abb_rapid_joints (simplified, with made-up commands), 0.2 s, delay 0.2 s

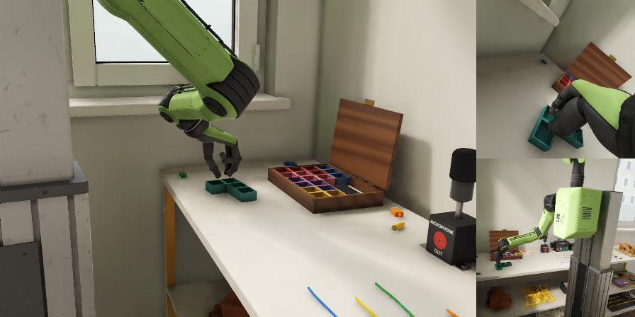R joints -17 46 100 -87 98, 322 -528 800, -3 -13 -99, 6 -99 13, 13, tips 15 33 124, 24 60 126, 7 61 125, -10 40 66. Torso joints 743. Base. Camera -795 -51 1154, 88 -41 -25, -42 -91 2
MoveAbsJ [-16.8,45.8,99.6,-86.7,98.1], v10, fine, tool0;
g_MoveTo 12.9;
Set_thumb [15.2,32.8,124.0];
Set_index [23.9,60.4,125.7];
Set_middle [6.7,60.8,125.0];
Set_ring [-9.9,40.4,66.1];
Set_torso [743.3];
Set_base [0.0,0.0,0.0];

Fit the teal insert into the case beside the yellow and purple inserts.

MoveAbsJ [-16.4,44.8,98.0,-85.4,98.2], v40, fine, tool0;
Set_thumb [15.4,32.7,124.0];
Set_index [24.0,60.7,125.8];
Set_middle [6.7,61.1,125.1];
Set_ring [-9.9,40.4,66.2];
